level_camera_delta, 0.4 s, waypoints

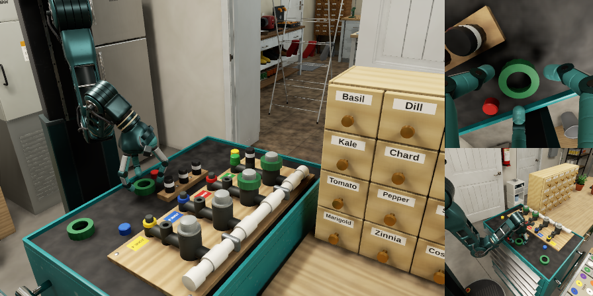R -233 479 843, 0 100 0, -100 0 3, 71, tips 0 -44 152, 38 22 152, -38 22 152. Base. Camera 504, -2 42 91, 100 4 0

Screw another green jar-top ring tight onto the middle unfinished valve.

R500519500500499500486t500508500i494497500m506497500 B500500500
